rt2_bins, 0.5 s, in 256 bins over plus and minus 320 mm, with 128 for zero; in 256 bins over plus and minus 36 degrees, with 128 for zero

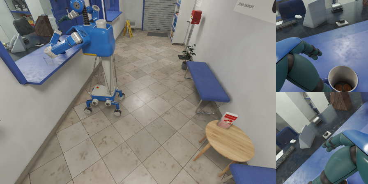R 470 -168 1273, 63 69 -35, 64 -72 -28, 96, tips 15 -12 123, 21 106 124, 4 106 125. L 546 -99 1025, 6 -48 -87, -100 -9 -2, 96, tips 15 12 123, 21 -106 124, 4 -106 125. Base. Camera -588 1498 1665, 2 -75 -66, -100 -6 4

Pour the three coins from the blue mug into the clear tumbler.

0 128 128 128 128 128 128 0 128 128 128 128 128 128 128 128 128 129 125 122 128 128 128 0 128 128 128 128 128 128 128 128 128 128 128 128
